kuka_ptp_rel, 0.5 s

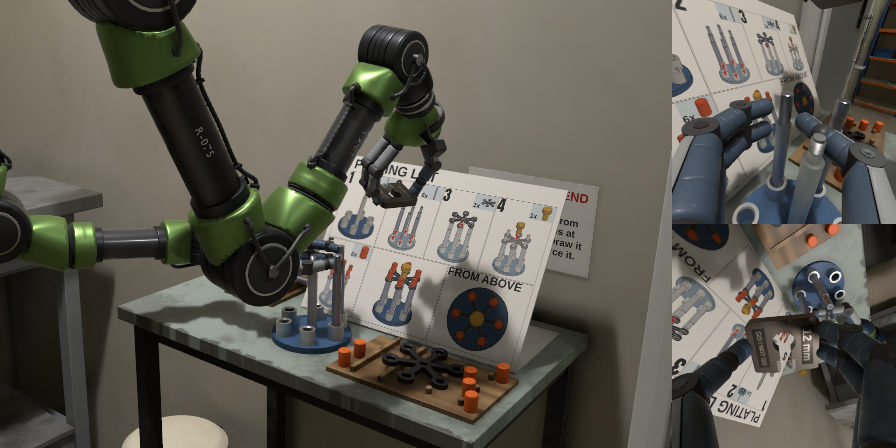R joints 15 17 127 9 -104 -160, 531 -282 1103, 9 30 -95, -92 39 4, 57, tips 0 -37 144, 12 37 146, -12 37 146. L joints -27 3 83 91 -67 -4, 507 -181 973, 59 -81 -1, -81 -59 1, 20, tips 0 19 145, 12 -18 146, -12 -18 146. Torso joints 669. Camera -467 -916 1389, 77 58 -28, 61 -80 3

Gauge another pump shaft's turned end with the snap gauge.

R: GRIP(42.9)
L: PTP_REL {A1 5.21, A2 -1.44, A3 3.81, A4 -0.93, A5 -5.20, A6 2.55}
L: GRIP(20.9)
L: SET_thumb({thumb_x 0.0, thumb_y -0.2, thumb_z -0.5})
L: SET_index({index_x 0.0, index_y 1.1, index_z -0.4})
